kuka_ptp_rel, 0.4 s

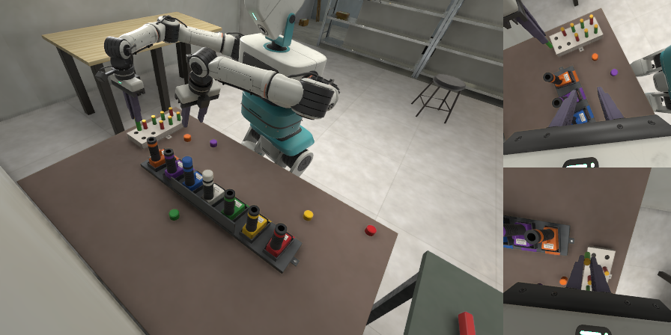R joints 104 31 -100 70 -78 93 24, 567 -221 167, 0 0 -100, 24 -97 1, 16. L joints 116 28 -99 97 -58 71 -26, 439 2 235, -1 -37 -93, -100 2 0, 50. Torso joints 298. Base. Camera 779 674 747, -50 -51 -70, -77 63 9

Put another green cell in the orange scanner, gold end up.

R: PTP_REL {A1 3.75, A2 -11.43, A3 0.97, A4 -7.53, A5 3.95, A6 3.51, A7 4.24}
R: GRIP(0.0)
L: PTP_REL {A1 -0.92, A2 -1.84, A3 2.00, A4 12.95, A5 -4.10, A6 -16.68, A7 14.05}
SET_torso({t1 1.5})
